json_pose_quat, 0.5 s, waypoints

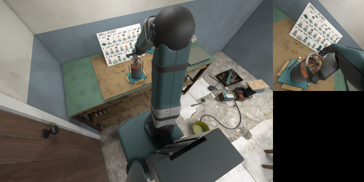R 567 -104 220, 0 0 -100, 97 -23 0, 86, tips 15 -3 124, 22 97 125, 4 98 125. Base. Head -24 60. Camera 1 145 797, 46 -21 -86, -41 -91 0
{"arm": {"position": [0.567, -0.104, 0.220], "rotation": [0.002, -0.785, -0.620, 0.001], "gripper": 0.086, "thumb": [0.015, -0.003, 0.124], "index": [0.022, 0.097, 0.125], "middle": [0.004, 0.098, 0.125]}, "base": [0.000, 0.000, 0.000], "head": [-0.425, 1.042]}

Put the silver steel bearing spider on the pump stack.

{"arm": {"position": [0.567, -0.105, 0.216], "rotation": [-0.001, -0.785, -0.620, -0.001], "gripper": 0.071, "thumb": [0.015, 0.011, 0.125], "index": [0.021, 0.089, 0.126], "middle": [0.004, 0.095, 0.125]}}
